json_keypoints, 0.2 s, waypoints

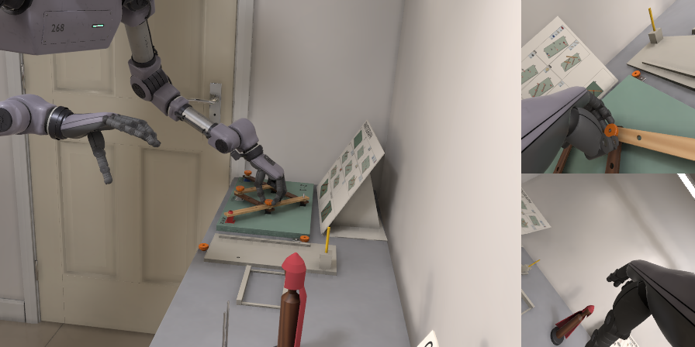R 351 -148 346, 70 8 -71, 60 48 64, 96, tips 15 -12 123, 26 105 124, 5 106 125, -16 106 122, -40 102 103. L 343 496 63, -1 1 -100, -97 -24 0, 19, tips 15 -31 124, 22 -65 125, 5 -64 125, -12 -43 56, -28 -39 51. Base. Camera 1070 -998 690, -43 85 -31, 88 47 6
{"right": {"points": [266.5, -157.9, 430.6, 316.2, -176.2, 308.3, 385.3, -120.5, 383.0], "thumb": [15.0, -12.1, 123.1], "index": [25.9, 105.5, 124.4], "middle": [5.0, 106.4, 125.3], "ring": [-16.1, 106.2, 121.7], "little": [-39.7, 102.0, 103.2]}, "left": {"points": [343.4, 494.9, 182.5, 324.0, 491.2, 62.6, 361.5, 500.4, 62.4], "thumb": [14.8, -30.5, 123.9], "index": [22.0, -64.7, 125.1], "middle": [5.0, -63.6, 125.2], "ring": [-11.7, -42.5, 56.2], "little": [-27.6, -39.4, 51.5]}, "base": [0.0, 0.0, 0.000]}

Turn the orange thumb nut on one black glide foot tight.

{"right": {"points": [266.5, -158.4, 430.8, 316.2, -177.0, 308.5, 385.3, -121.3, 383.2], "index": [25.9, 105.4, 124.4], "middle": [5.0, 106.3, 125.3], "ring": [-16.1, 106.2, 121.8]}, "left": {"points": [343.3, 494.6, 182.5, 331.8, 493.1, 62.5, 355.1, 496.5, 62.5], "thumb": [15.8, -41.8, 120.7], "index": [22.0, -58.7, 123.1], "middle": [5.0, -57.3, 123.0], "ring": [-11.6, -42.1, 56.3], "little": [-27.5, -39.9, 51.2]}, "base": [0.1, -0.1, 0.000]}
